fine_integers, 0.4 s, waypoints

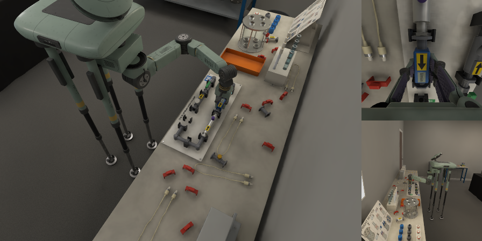R 654 170 50, -1 0 -100, -100 6 1, 29. Base. Camera 805 -709 1080, -25 53 -81, 91 41 -1
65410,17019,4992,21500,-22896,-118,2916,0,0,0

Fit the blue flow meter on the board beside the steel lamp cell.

65447,16998,3905,21506,-22905,-104,9,-2,6,0
